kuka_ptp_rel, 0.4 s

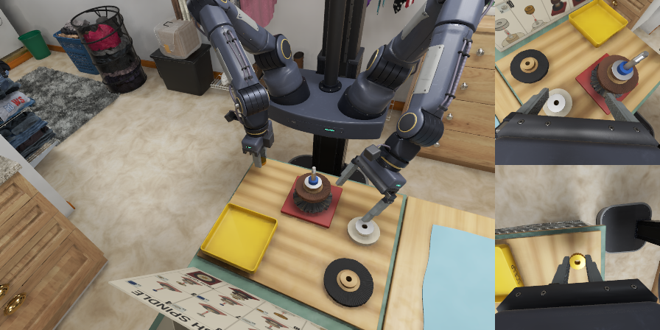R joints -1 40 27 99 -41 61 -41, 458 -81 70, 0 0 -100, -100 0 0, 29. L joints 5 24 -6 103 24 32 103, 533 214 107, 41 -41 -82, -71 -71 0, 110. Torso joints 510. Base. Camera 1016 240 752, -56 -38 -74, -44 89 -12

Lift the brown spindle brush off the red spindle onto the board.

R: PTP_REL {A1 -0.01, A2 0.06, A3 -0.01, A4 -0.07, A5 0.00, A6 0.02, A7 -0.02}
R: GRIP(0.9)
L: PTP_REL {A1 -12.37, A2 -5.97, A3 -2.60, A4 8.73, A5 -4.80, A6 -4.77, A7 12.59}
